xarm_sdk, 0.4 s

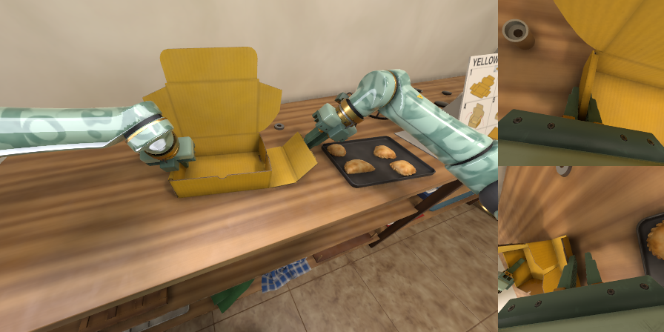R 612 -247 57, 24 51 -83, -2 -85 -53, 17. L 612 129 28, 47 0 -88, 1 -100 1, 10. Base. Camera 235 -12 367, 70 -11 -70, -15 -99 0
right.set_servo_cartesian([611.8, -246.9, 56.9, -147.5, -11.2, -8.3])
right.set_gripper_position(128)
left.set_servo_cartesian([611.9, 129.3, 27.7, 179.6, -28.3, 0.8])
left.set_gripper_position(77)
base.move(0.0, 0.0, 0.0)

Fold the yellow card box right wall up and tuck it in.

right.set_servo_cartesian([611.9, -195.8, 68.7, -134.0, -16.5, -17.7])
right.set_gripper_position(482)
left.set_servo_cartesian([613.2, 129.1, 19.9, 179.6, -29.7, 0.9])
left.set_gripper_position(65)
